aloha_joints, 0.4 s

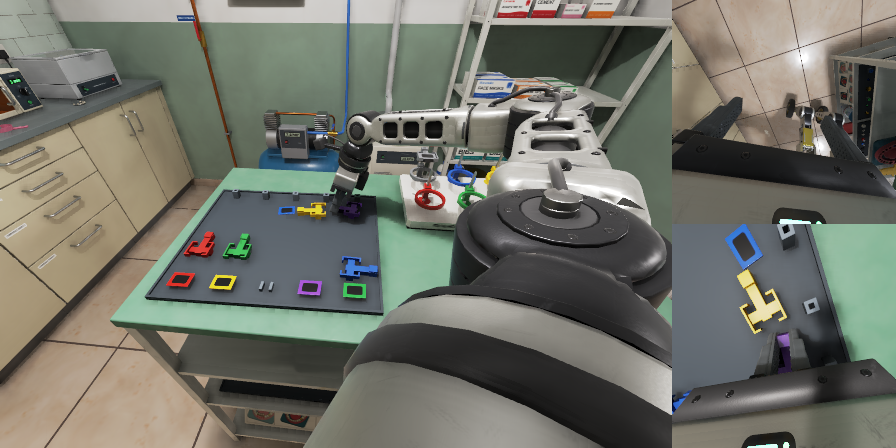R joints 79 91 -91 91 97 -62 -24, 403 -516 886, 27 11 -96, 37 -93 0, 15. L joints -30 124 33 98 119 -84 25, 420 358 1069, 0 0 -100, 0 -100 0, 110. Torso joints 397. Base. Head -55 40. Camera 89 -70 1281, 44 -63 -64, -82 -57 0
[-0.517, 2.165, 0.570, 1.713, 2.072, -1.473, 0.432, 1.00, 1.377, 1.585, -1.594, 1.587, 1.698, -1.082, -0.426, 0.14, 0.397, 0.000, 0.000, 0.000, -0.959, 0.695]

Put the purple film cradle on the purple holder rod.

[-0.517, 2.165, 0.571, 1.713, 2.072, -1.473, 0.432, 1.00, 1.402, 1.597, -1.553, 1.600, 1.695, -1.148, -0.416, 0.00, 0.397, 0.000, 0.000, 0.000, -0.958, 0.695]
